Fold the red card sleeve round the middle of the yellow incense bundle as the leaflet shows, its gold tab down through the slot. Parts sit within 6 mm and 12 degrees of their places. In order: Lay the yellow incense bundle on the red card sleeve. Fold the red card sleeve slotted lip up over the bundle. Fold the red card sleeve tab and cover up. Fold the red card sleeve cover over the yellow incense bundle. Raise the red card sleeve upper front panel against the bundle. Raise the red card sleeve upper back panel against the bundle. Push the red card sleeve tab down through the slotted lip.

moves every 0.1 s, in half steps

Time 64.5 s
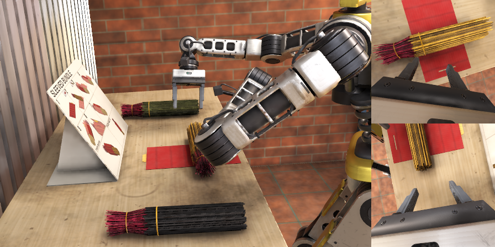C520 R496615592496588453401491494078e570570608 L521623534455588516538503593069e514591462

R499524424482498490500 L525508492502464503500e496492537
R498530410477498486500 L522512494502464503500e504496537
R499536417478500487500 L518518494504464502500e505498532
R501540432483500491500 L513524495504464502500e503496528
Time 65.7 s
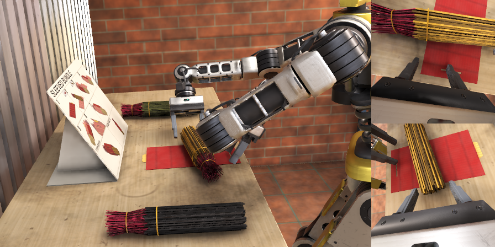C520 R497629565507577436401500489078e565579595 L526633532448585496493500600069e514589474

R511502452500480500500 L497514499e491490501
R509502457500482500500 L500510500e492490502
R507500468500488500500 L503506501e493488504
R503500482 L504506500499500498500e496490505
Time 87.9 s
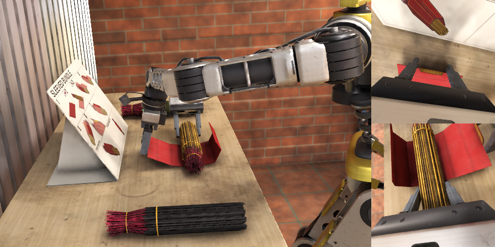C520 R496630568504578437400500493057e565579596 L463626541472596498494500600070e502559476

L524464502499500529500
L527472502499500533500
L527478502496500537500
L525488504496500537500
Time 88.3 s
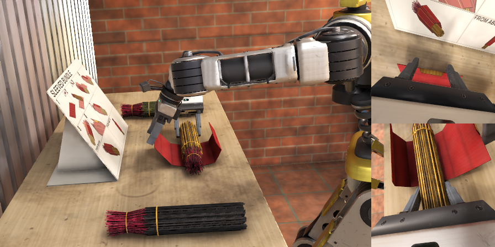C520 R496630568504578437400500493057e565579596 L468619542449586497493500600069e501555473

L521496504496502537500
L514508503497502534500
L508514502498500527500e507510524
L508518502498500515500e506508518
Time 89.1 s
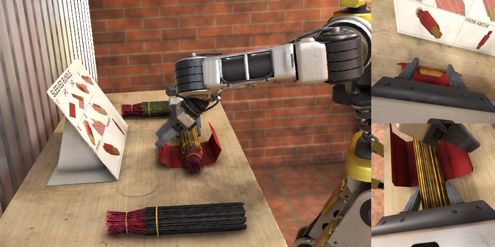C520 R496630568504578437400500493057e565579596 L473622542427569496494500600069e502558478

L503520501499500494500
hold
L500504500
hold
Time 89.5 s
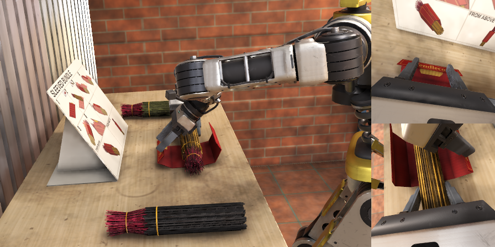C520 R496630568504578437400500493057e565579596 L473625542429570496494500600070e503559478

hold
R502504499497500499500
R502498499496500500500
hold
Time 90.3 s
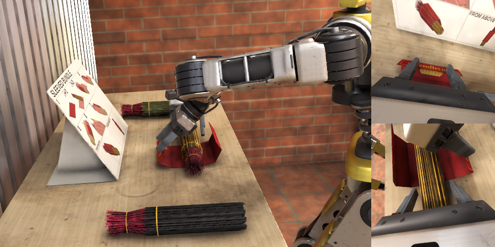C520 R496630568504577436400500494080e565579596 L473625542429571496494500600069e503559478

R500496500
R499478510 L497498499501500495500
R499456522500500500496 L495494499501500490500
R507440528501502502500 L490488499501500486500
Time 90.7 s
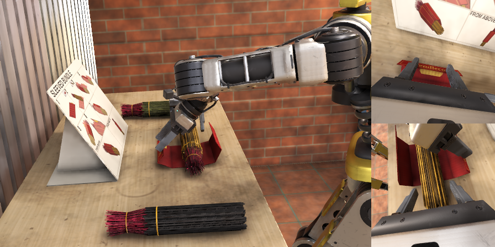C520 R496625570504577436400500493079e565577598 L473624542432573496494500600070e502559477

R517440529502506503482 L490488499500500481500
R537462522505514504500 L489490497501498483500
R553488510507520508500 L490494499501498486500
R565502503508524509483e601544552 L488498500501500486500
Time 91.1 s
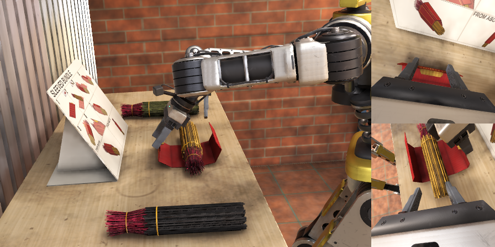C520 R503616574495579439400496503061e578580609 L471622542441581496493500600069e501557475

R575504502510526508500 L487502498501500483500
R580506497511530510487 L487504498502500480500
R573508487510530513500 L486506499502500480500
R558514468510528513489 L486508499500500481500
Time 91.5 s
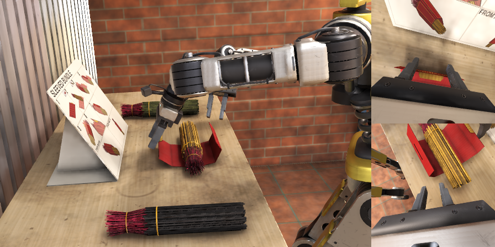C520 R519618574476582449404487524031e602586618 L468623542453588497493500600069e501557473

R534522447511528510500 L488510500500500481500
R516530430511528510491 L491514501502500480497
R505536418509528511500 L494518501502500480500
R499536412509528511495 L499520503500500481497
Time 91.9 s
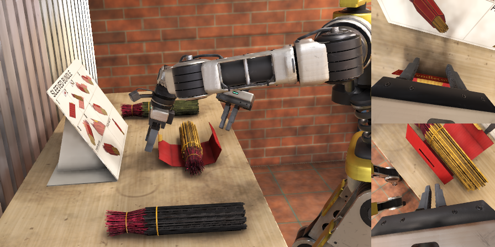C520 R524624560460583462412477542011e608592616 L466626541467594498493500600066e501558474

R496536411509528511500e481562437 L500522504501500483500
R489534423509526511495 L500522504503500482497
R473528446507518508500 L500524504502500480500
R466522471 L499518503501500483500
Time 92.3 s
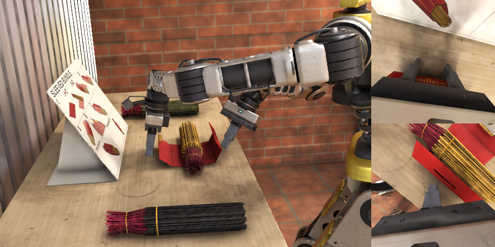C520 R521631544448582475423468555000e603603603 L466630542481598499493500600060e503561478

R480512491503502501500 L500512500
hold
hold
R500500500 L500498500
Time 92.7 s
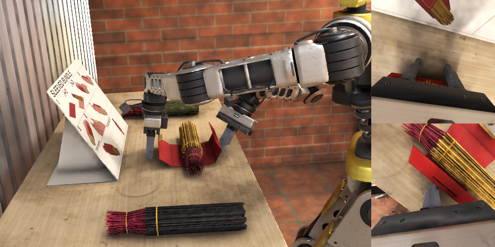C520 R519632542448582477424467555000e601604601 L466632543484599499493500600060e503562479

R497502499 L504498500499500498500
R495502499 L517496501500500496500
R492500498500502500500 L527492502500500493500
R492494498 L527486502500500493500
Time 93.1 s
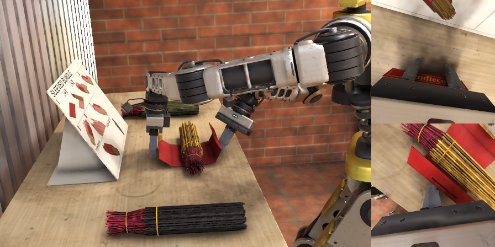C520 R518632542448582477424467556000e600604600 L469631543487599499493500600060e503562478

R491486501 L527478502500500493500
R488480500 L532472502500500493500
R484478500 L536468502503500493500
R481482500 L536470502510500497500
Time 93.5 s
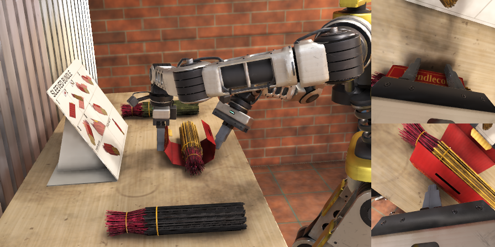C520 R515629542448582477424467556000e597603600 L476625543492600500493499600060e502560475

R478482499 L535472500516500500500
R477486500 L532478499523498500500
R480488498 L526482501529498501500
R490494499 L516486500526500501500
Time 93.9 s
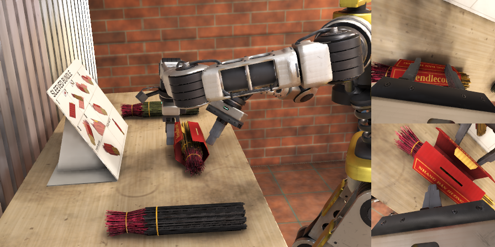C520 R511626542448582477424467556000e592602599 L482620543491598516492483598060e500560463

R497498499 L509490499526502501500
L509492499531502500500
L511490498533504501500
L511490498531510500500
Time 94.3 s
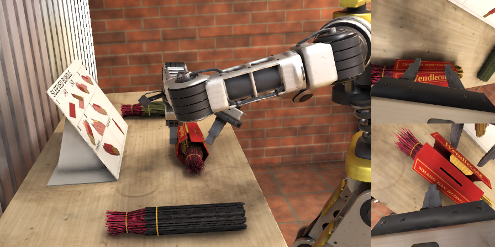C520 R511625542448582477424467556000e592602599 L485618543491592538494462592060e501563451

L512490500525520499500
L514494501521528499500
L515496502513532499500
L515498502503534501500
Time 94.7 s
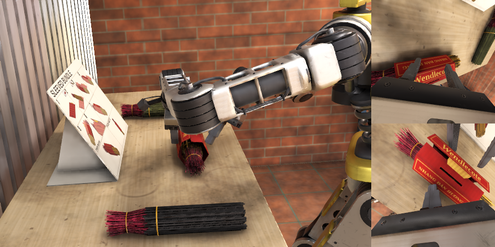C520 R511625542447582477424467556000e592602599 L487616543499585552511448585060e502565444

L514500503496536500500
L515502502494536501500
L513502502496530500500e494488517
L506500499497518499500e496490509
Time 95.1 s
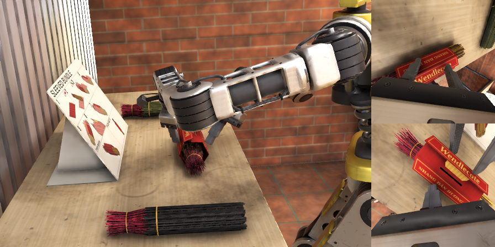C520 R511625542448582477424467556000e592602599 L490616544511587548533451581060e501564447

hold
hold
hold
R497500499 L501504502491502505500
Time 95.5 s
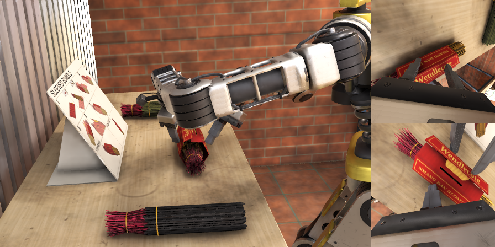C520 R511625542447582477424467556000e592602599 L490616543513587547535451580060e501564448

L504506502484504507500
R496498500499500503500 L505504504480506510500
R496498500499500505500 L505504501482506509500
R496498500499500505500 L503506501485506506500
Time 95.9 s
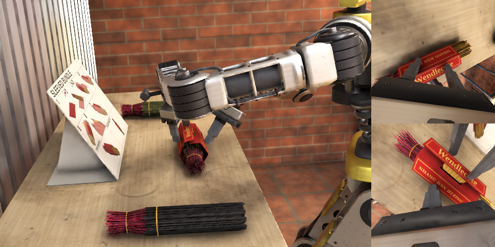C520 R510625542446581477425466556000e592602599 L491617544509593535541464584060e500561454

R497498499500500504500 L504506502487504505500
R497498499500500504500 L505506501489504504500
L505504501490504506500
R498500501499500503500 L505506501488502507500
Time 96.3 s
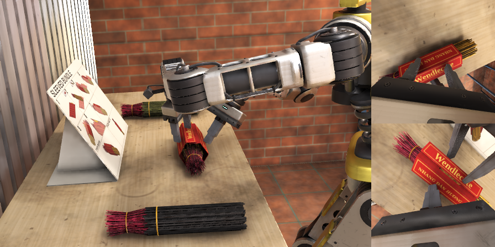C520 R509625542444579477426464556000e593602599 L492618544506596527545474585060e500559458

L505506501487502505500
L503506501490500503500
hold
hold
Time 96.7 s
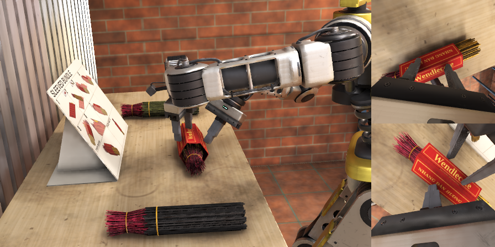C520 R509625542443579477426463556000e594602599 L493618544503598521546480587060e500558461

R515492502500500500510 L496496498503510498500
R531482509499500498528 L491484496507516496506
R536468525497506495500 L481468488507510496500
R533458543496512489531 L475460478503500498512
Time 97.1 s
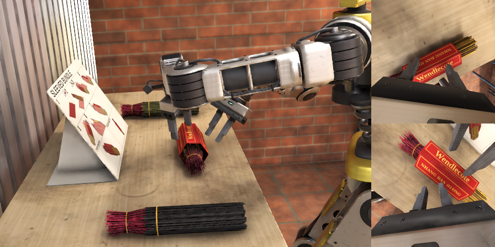C520 R514621544444579477426465558028e596601602 L491615543507597524552476582066e499557459

R524450560493518484500 L470456465498484501500
R514448571490522480533 L467456457495470503512
R510446575489524478500 L465456453492464502500
R508450572490524480500 L467458457492466502500
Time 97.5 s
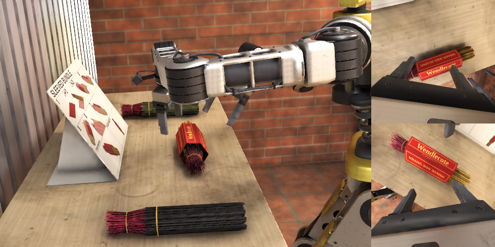C520 R518610559452585479432479571091e597595609 L484605534501598522536479591090e499552452

R506468545493516488500 L481474472497478502500
R502488515 L494492490498492501500
hold
hold
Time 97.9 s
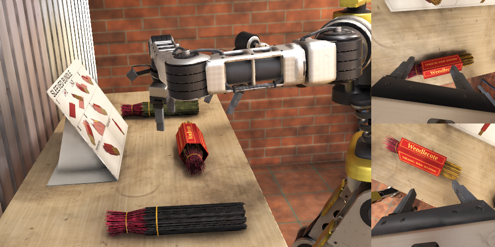C520 R519605564455587480437485576091e596592611 L481602531498598520527481594090e499550450

hold
hold
hold
hold
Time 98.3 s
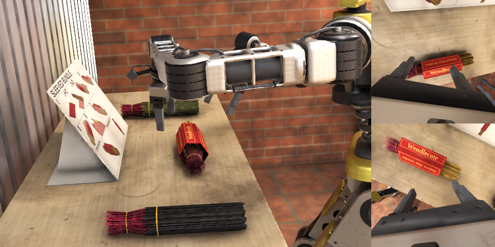C520 R519605564455587480437485576091e596593611 L481602531498598520527481594090e499550450

hold
hold
hold
hold
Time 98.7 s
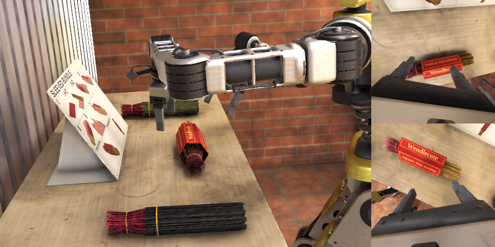C520 R519605564455587480437485576091e596593611 L481602531498598520527481594090e499550450

done
